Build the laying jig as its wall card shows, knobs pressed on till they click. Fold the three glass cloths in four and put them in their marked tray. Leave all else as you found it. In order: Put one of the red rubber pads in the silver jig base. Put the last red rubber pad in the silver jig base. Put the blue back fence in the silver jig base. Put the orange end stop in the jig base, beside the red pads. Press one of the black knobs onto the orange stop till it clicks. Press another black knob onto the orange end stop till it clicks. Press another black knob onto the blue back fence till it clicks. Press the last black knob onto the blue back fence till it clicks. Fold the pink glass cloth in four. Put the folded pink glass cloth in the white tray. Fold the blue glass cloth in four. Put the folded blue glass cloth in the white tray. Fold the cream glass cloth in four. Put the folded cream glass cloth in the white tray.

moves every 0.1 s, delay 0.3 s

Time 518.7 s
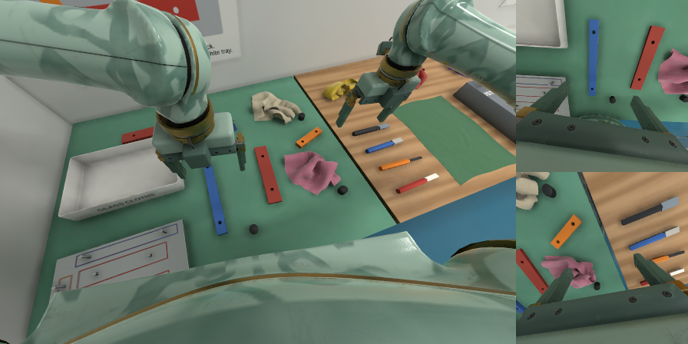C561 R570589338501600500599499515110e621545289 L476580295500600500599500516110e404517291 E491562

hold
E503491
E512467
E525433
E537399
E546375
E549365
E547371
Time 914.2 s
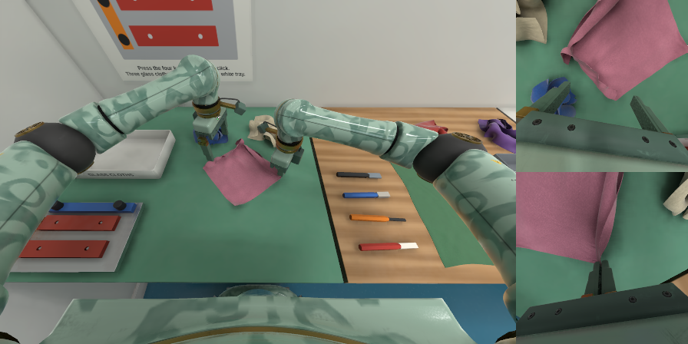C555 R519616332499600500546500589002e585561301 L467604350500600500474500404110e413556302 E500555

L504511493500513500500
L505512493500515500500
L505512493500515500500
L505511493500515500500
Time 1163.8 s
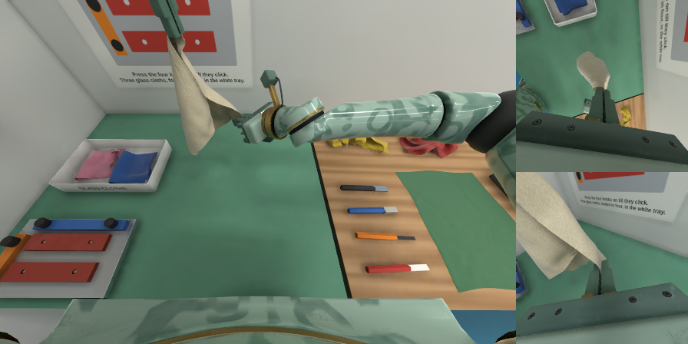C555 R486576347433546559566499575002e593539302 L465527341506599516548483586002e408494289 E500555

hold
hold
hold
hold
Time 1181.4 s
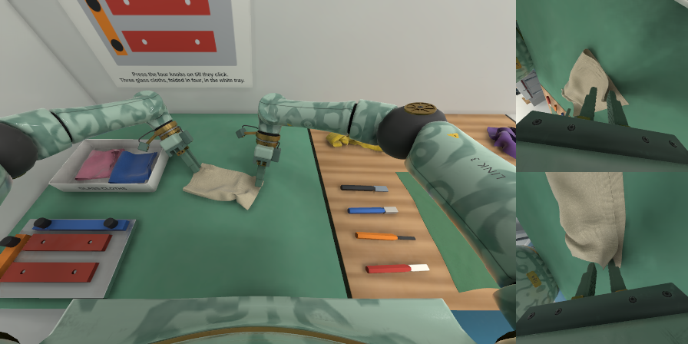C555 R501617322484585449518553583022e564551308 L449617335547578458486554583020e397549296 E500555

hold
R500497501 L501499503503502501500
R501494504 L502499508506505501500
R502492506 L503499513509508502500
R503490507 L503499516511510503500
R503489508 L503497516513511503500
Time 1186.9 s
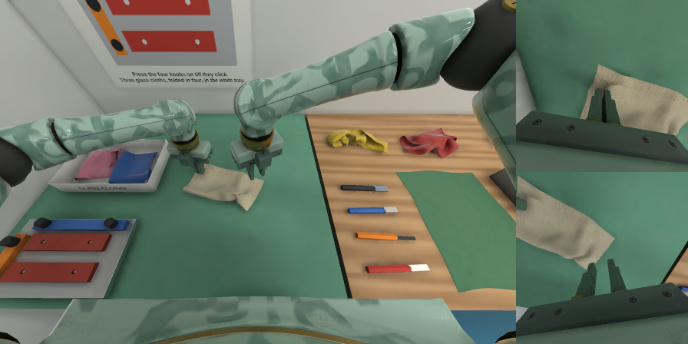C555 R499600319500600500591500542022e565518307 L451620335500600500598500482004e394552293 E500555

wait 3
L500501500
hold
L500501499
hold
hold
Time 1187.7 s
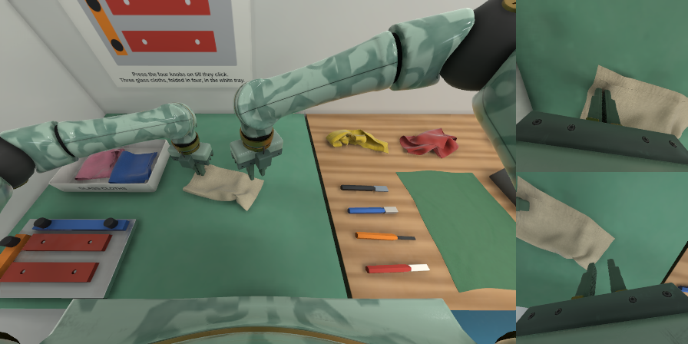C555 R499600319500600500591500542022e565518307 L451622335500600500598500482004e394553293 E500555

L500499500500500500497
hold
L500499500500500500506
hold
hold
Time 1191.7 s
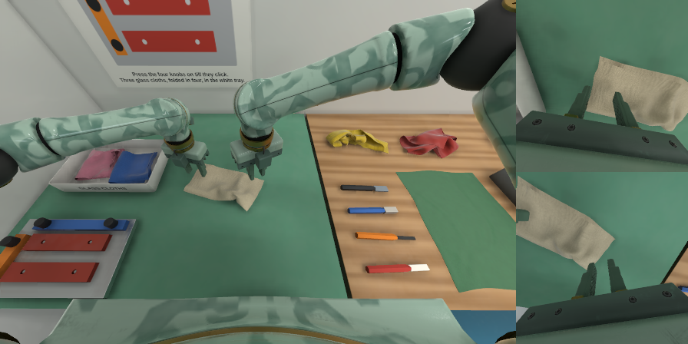C555 R499600319500600500591500542022e565518307 L449618332500600500596500473045e390551291 E500555

hold
hold
hold
L500501500
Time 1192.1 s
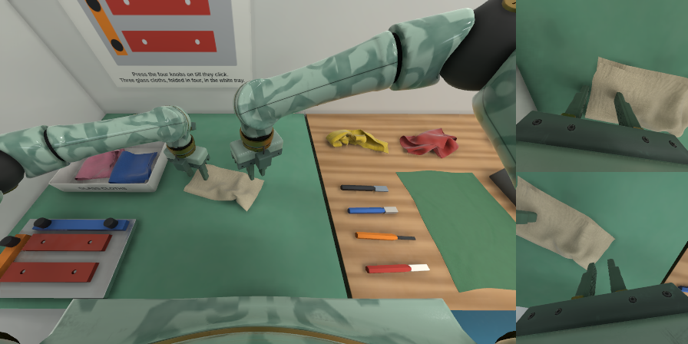C555 R499600319500600500591500542022e565518307 L449622332502600500596498472047e391553290 E500555

L500502500
L500503500
L500502499
L500502499
L500502499
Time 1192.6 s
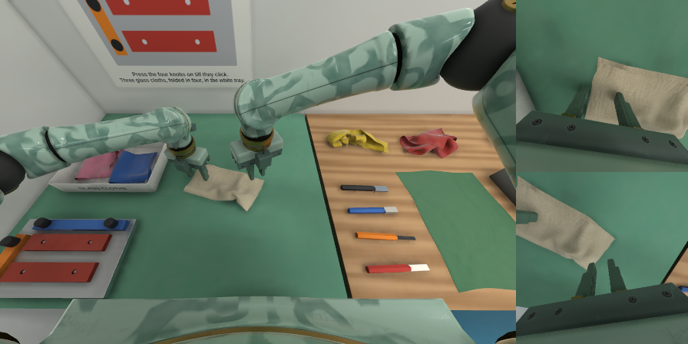C555 R499600319500600500591500542022e565518307 L449622332502600500596498472047e391554290 E500555

L500503499
hold
hold
L500502499
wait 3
R497504497500501500485
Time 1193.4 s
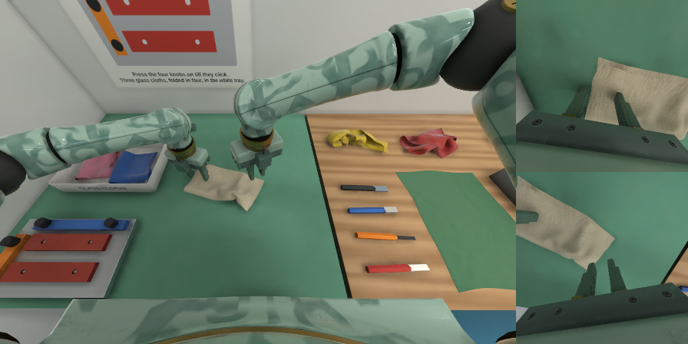C555 R499600319500600500591500542022e565518307 L449623332502600500596498472047e391554290 E500555

R495508495
R492513491500502500500
R490516489500503500500
R489519488500503500500
R489519488500503500500
R489518488
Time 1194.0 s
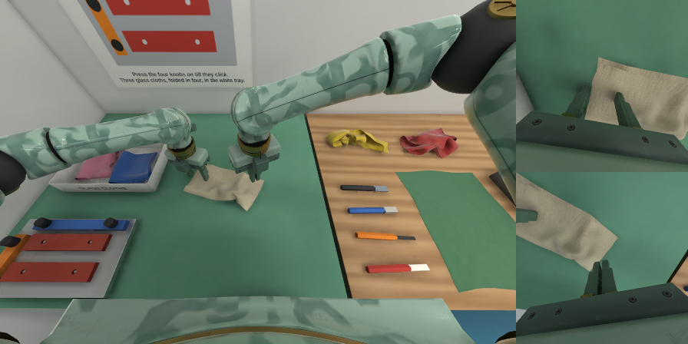C555 R497603317500600500591500540004e563520307 L449623332502600500596498472047e391554290 E500555

R489518489500502500500
R490519490500503501500
R493520492
R496517495500501500500
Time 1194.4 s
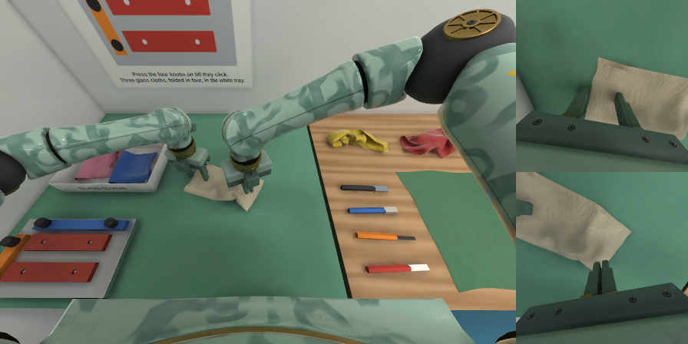C555 R493611312500600500593500537004e557524308 L449623332502600500596498472047e391554290 E500555

R498513498
R500507499
hold
R500499500501500500497
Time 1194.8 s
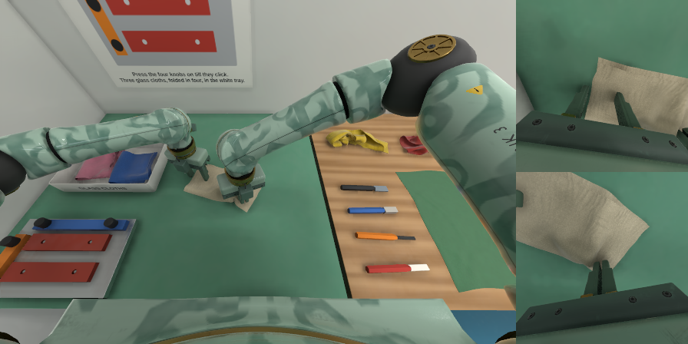C555 R490619309500600500594500534004e552529309 L449623332502600500596498472047e391554290 E500555

hold
R500500500500500500506
hold
hold
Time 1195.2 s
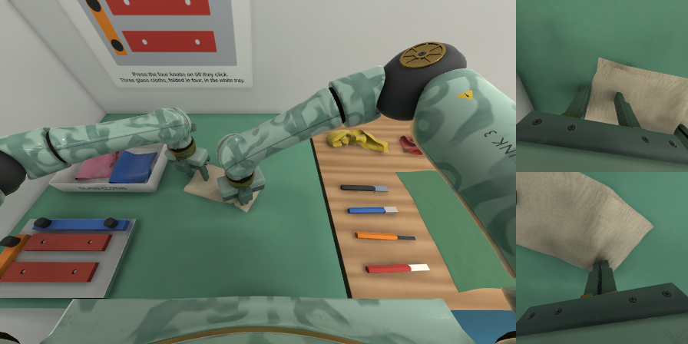C555 R489621309500600500594500534000e552531309 L449623332502600500596498472047e391554290 E500555

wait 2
R500500500
R500501500
hold
R500501500
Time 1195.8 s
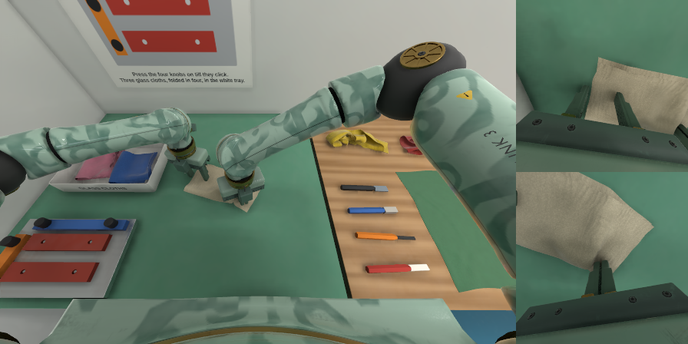C555 R489621309500600500594500534002e552531309 L449623332502600500596498472047e391554290 E500555

hold
hold
hold
R502500499
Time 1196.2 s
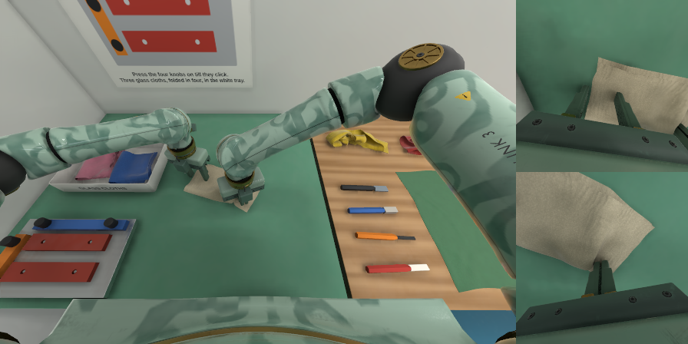C555 R489622309500600500594500534002e552531309 L449623332502600500596498472047e391554290 E500555

R505500500
R507501500
R508501500
R508501500
R508501500
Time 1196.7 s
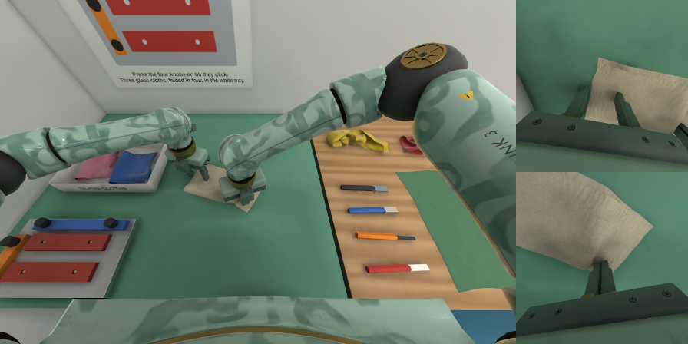C555 R491622309500600500594500534002e553531309 L449623332502600500596498472047e391554290 E500555

R508501500
R508501500 L500503499
R506500500
hold
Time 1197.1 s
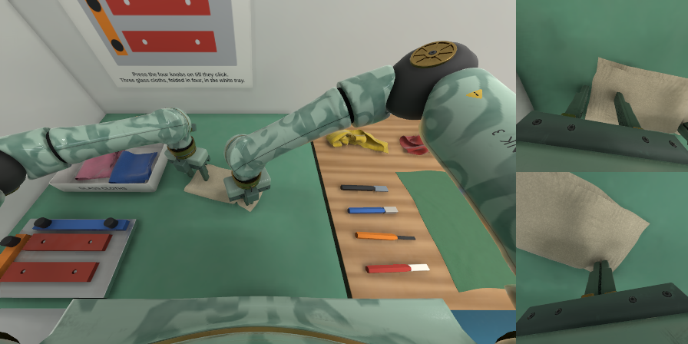C555 R494622309500600500594500534002e555531309 L449623332502600500596498472047e391554290 E500555

R501501500 L500502499
hold
R501500500
R500497500
R501493500
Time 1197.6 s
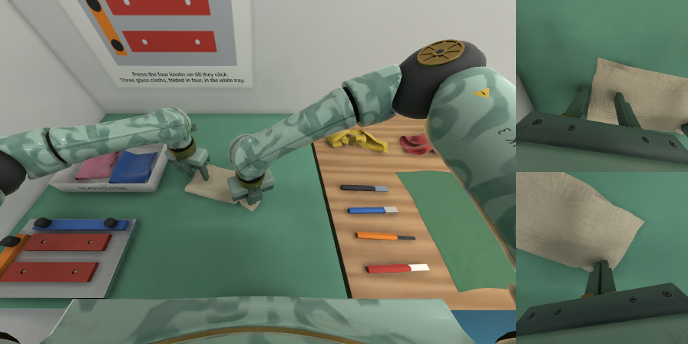C555 R496622309500600500594500534002e557530309 L449623332502600500596498472047e391554290 E500555

R501487501
R502482502
R504479504
R507480507
R508481511 L500503499
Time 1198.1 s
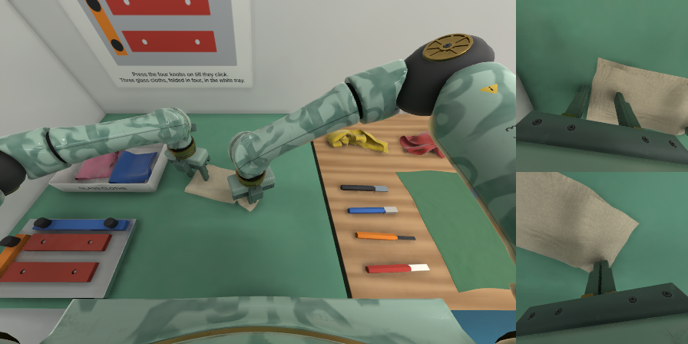C555 R496619309500600500594500534002e558528309 L449623332502600500596498472047e391554290 E500555

R509482511
R509484511
R507488508 L500502499
R504492505
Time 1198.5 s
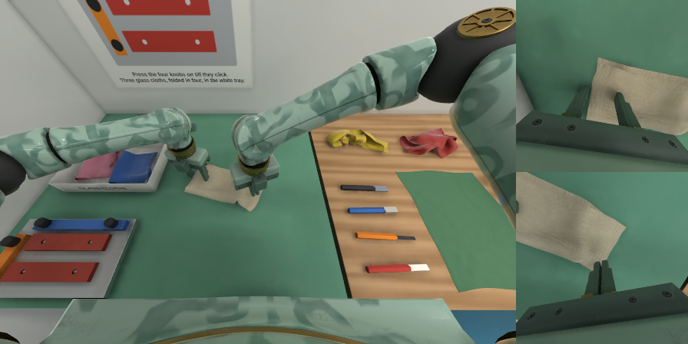C555 R498611312500600500594500534002e562523308 L449623332502600500596498472047e391554290 E500555

R502496502
hold
hold
hold
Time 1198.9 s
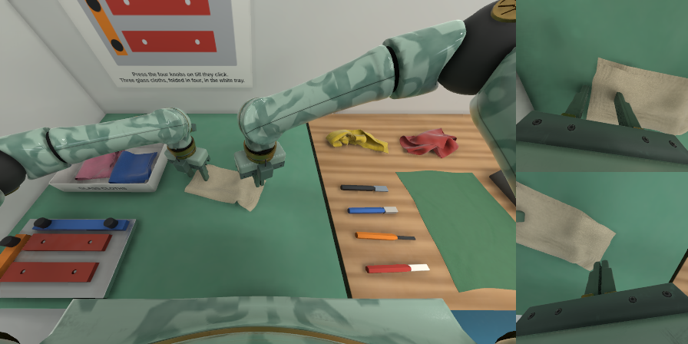C555 R501605316500600500594500534002e566520307 L449623332502600500596498472047e391554290 E500555

hold
L501503499500500500497
L502502499
L504502498500500500497
L505502498
L504502498500500500497
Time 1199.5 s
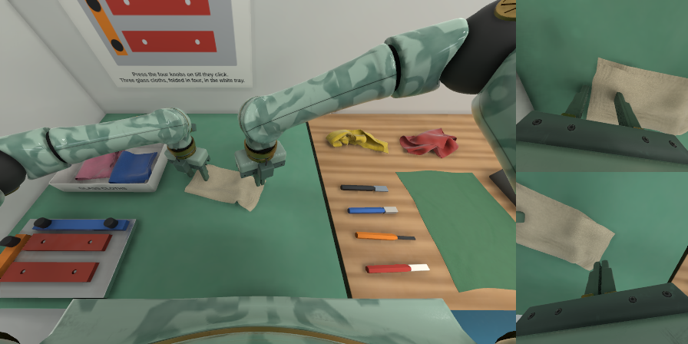C555 R501605316500600500594500534002e566520307 L449623332502600500596498472045e391554290 E500555

hold
L500502499500500501497
hold
L500502499500500500497
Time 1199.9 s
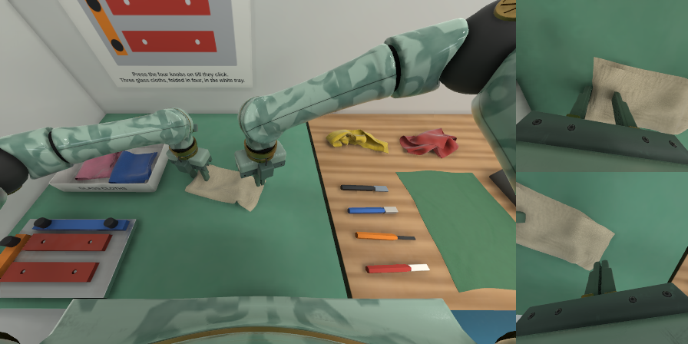C555 R501605316500600500594500534002e566520307 L451623332502600500596498472038e391554291 E500555

hold
hold
L499502500
L500502499500500501497
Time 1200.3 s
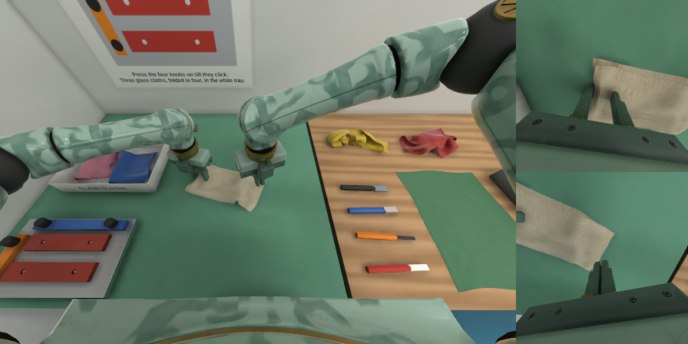C555 R501605316500600500594500534002e566520307 L451623332502600500596498472033e391554291 E500555

L501503499500500501508
L503503499500500501497
L504502498
L503502498500499500497
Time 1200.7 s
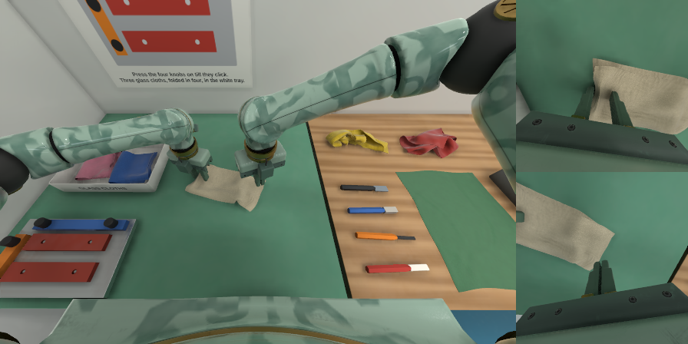C555 R501605316500600500594500534002e566520307 L451623332502600500596498472030e391554291 E500555

hold
L501502499500500500497
hold
L500502499500500500497
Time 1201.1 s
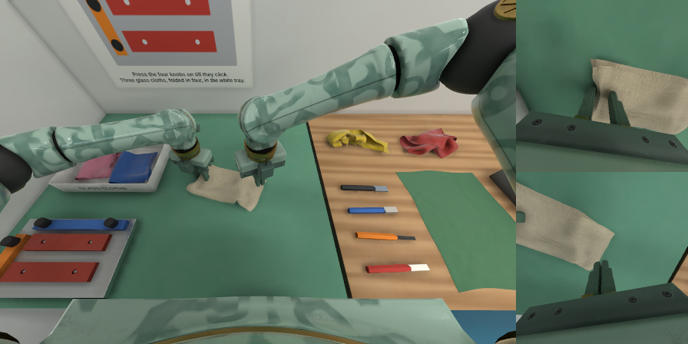C555 R501605316500600500594500534002e566520307 L452623331502600500596498472024e392554291 E500555

hold
hold
hold
L500502499500500501497
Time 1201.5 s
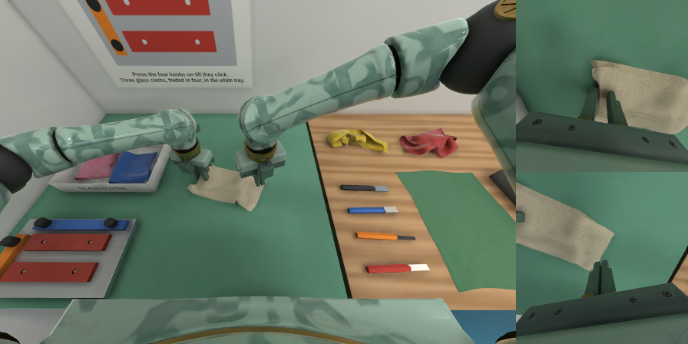C555 R501605316500600500594500534002e566520307 L453623331502600500596498472018e392554291 E500555

L501503499
L502502499500500500497
L503502498
L503502498500500500497
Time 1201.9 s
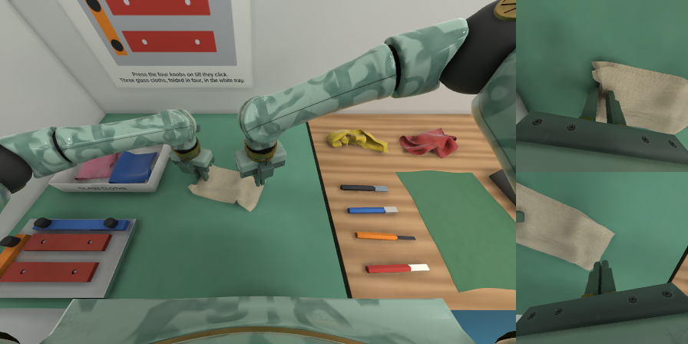C555 R501605316500600500594500534002e566520307 L453623331502600500596498472016e392554292 E500555

L504502498
L504502498499500500497
hold
L502502499500500500497
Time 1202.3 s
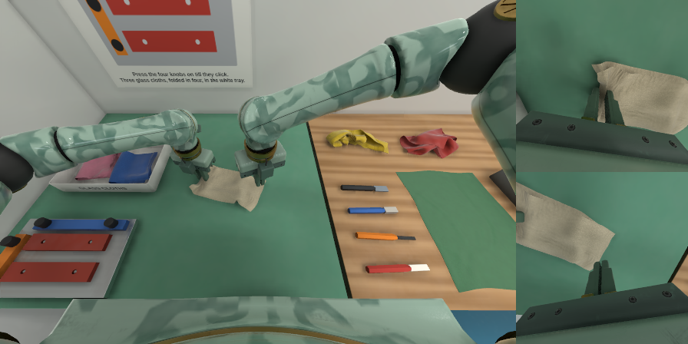C555 R501605316500600500594500534002e566520307 L454623331502600500596498472012e393554292 E500555

hold
hold
hold
R504498500500500500538 L502500498
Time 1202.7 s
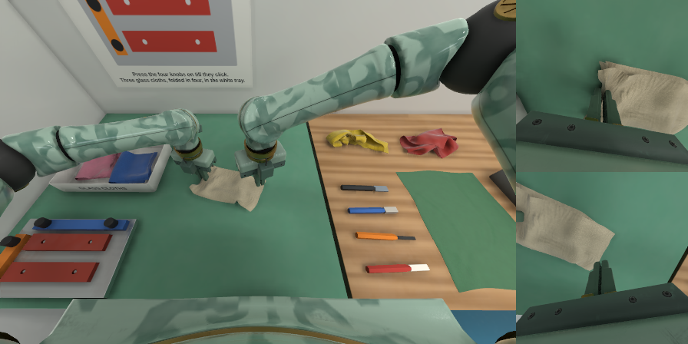C555 R501605316500600500594500534002e566520307 L454623331501600500596499472006e393554292 E500555

R508495501 L502498498
R514492502500499500500 L502495499499500500500
R518491501500498500500 L501491499
R520490501500498500500 L501490499500500501500
R519490501500498500500 L502491498
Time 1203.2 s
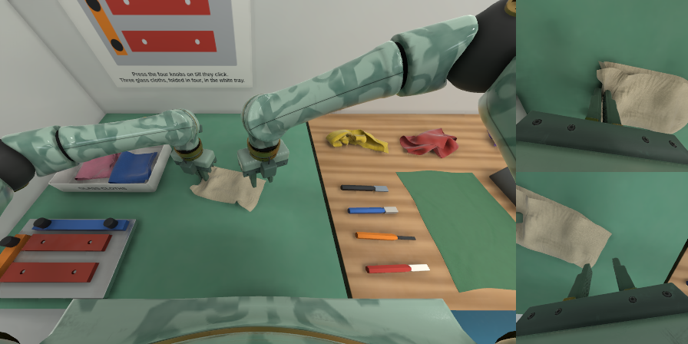C555 R504604316500600500594500534040e567519307 L454622330501600500596499472005e393554292 E500555

R519490502500498500500 L503491499
R519490502500498500500 L503491499
R520490502500498500500 L504491498
R520490501500498500500 L503490498
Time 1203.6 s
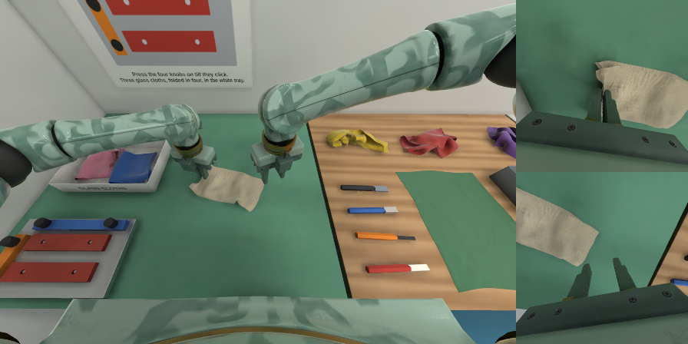C555 R512600317500600500593500537040e576517305 L455618330501600500596499472005e393552293 E500555

R519490501500498499500 L503490499
R519490502500498499500 L503491499
R515492502 L503493499
R511494501500499500500 L502495499
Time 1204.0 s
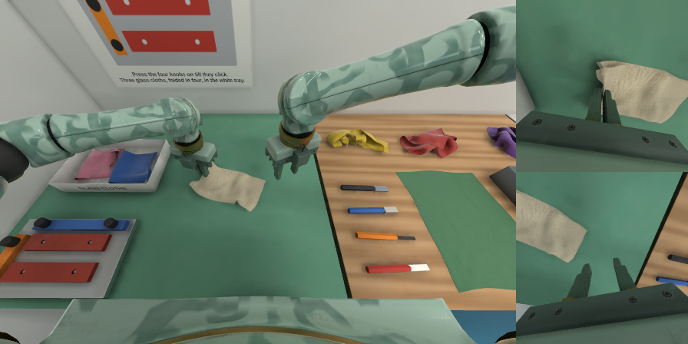C555 R520596318499600500592501540040e584515302 L456614330501600500596499472005e394550294 E500555

R506496500 L501497499
hold
hold
hold
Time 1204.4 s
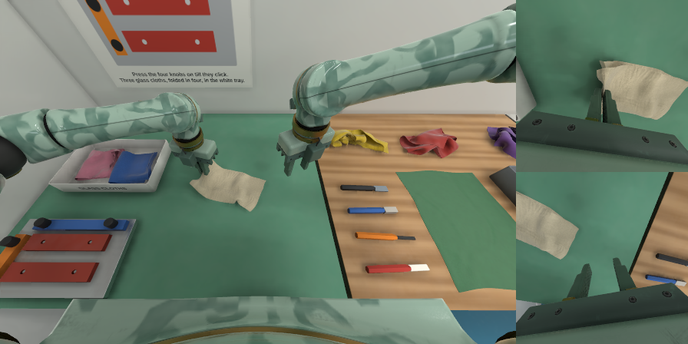C555 R526593318500600500591500542040e590513299 L457612329501600500596499472005e394548294 E500555

L502496499
L503491498
L505486498
L507483498
L509481497
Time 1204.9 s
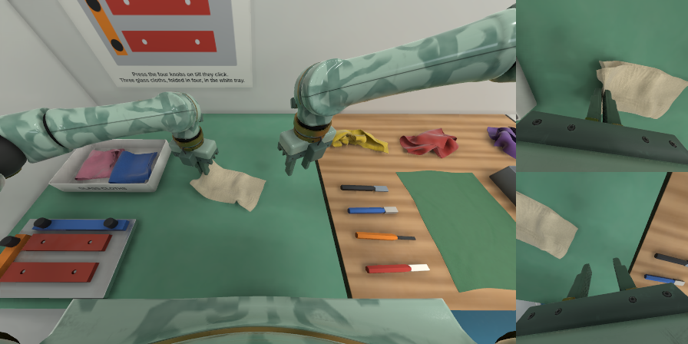C555 R526593318500600500591500542040e591513299 L458611329501600500596499472005e394548295 E500555

L508480497
L507480497
L508480498
L508481497
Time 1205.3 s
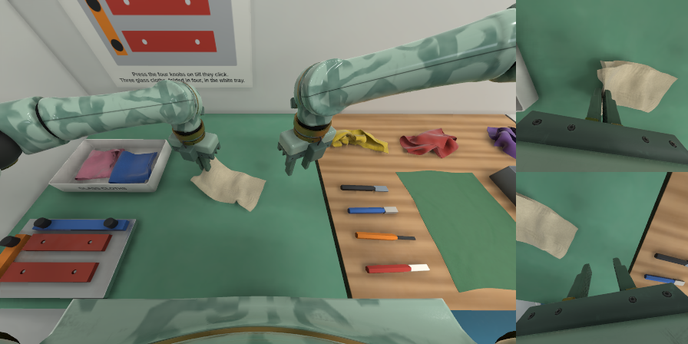C555 R526593318500600500591500542040e590513299 L461605329501600500596499472005e396544296 E500555

L507481497
L507480497
L507481497
L507481497
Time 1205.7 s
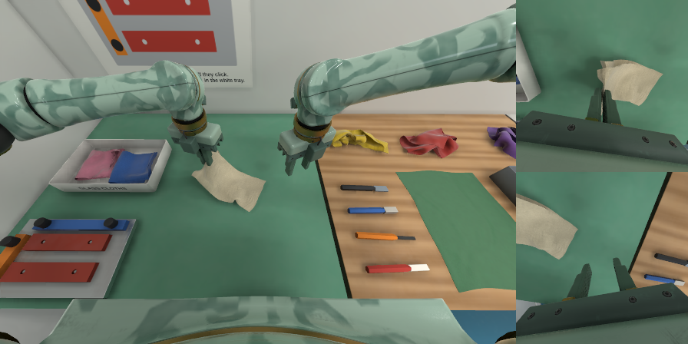C555 R526593318500600500591500542040e590513299 L464597328501600500596499472005e397538298 E500555

L507480497
L507480497
L506480498
L505480498
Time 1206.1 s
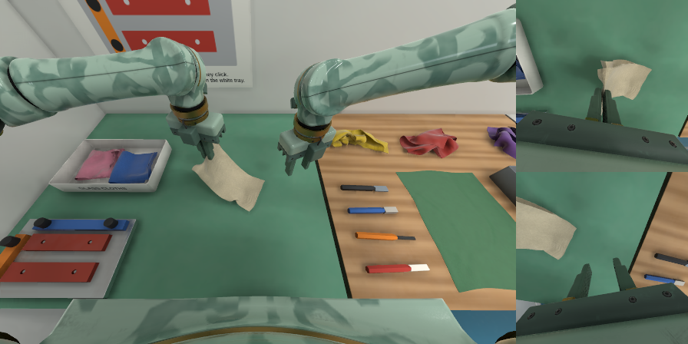C555 R526593318500600500591500542040e590513299 L467589327501600500596499472005e399533299 E500555

L503480498
L502479499500499500500
L501479499500498500500
L500479499500498500500
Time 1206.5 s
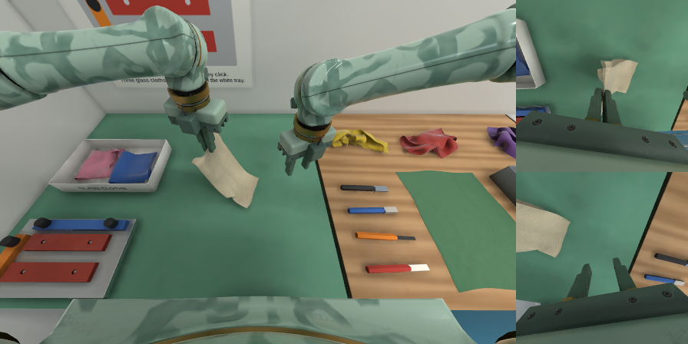C555 R526593318500600500591500542040e590513299 L469580326501600500596499472005e401527299 E500555

L499480500500498500500
L498480501500498500500e501490498
L496482501500498500500
L493484502500497500500
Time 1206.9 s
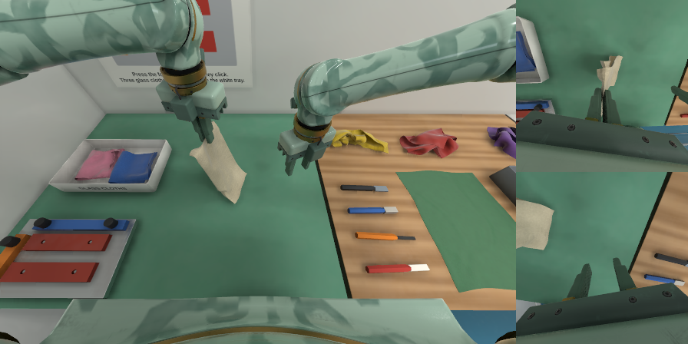C555 R526593318500600500591500542040e590513299 L470572326501600500597499474005e402520298 E500555

L490485503
L487487503499498500500
L484488505500497501500
L483490505500497501500
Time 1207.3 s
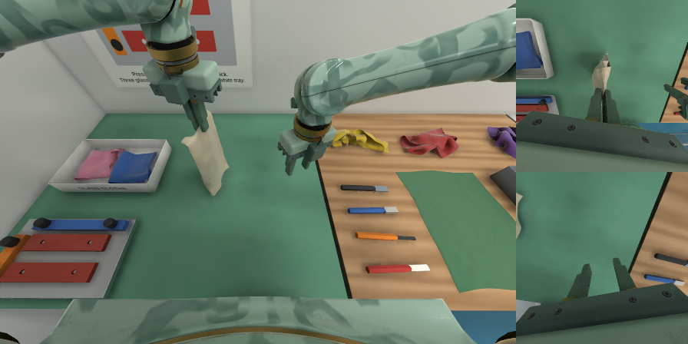C555 R526592318500600500591500542040e590513299 L468564326501600500597499478005e402516297 E500555

L483490505500497500500
L483490505500497500500
L483490505500497500500
L483490505500498500500
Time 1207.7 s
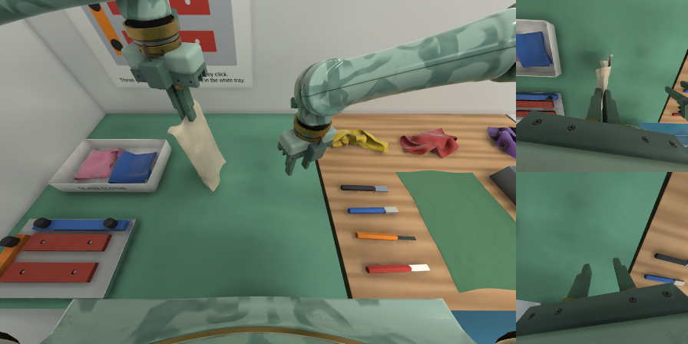C555 R526592318500600500591500542040e591513299 L462559328500600500598500481005e398513294 E500555

L482491505500498501500
L482492505500497501500
L482494506
L481496506500498500500
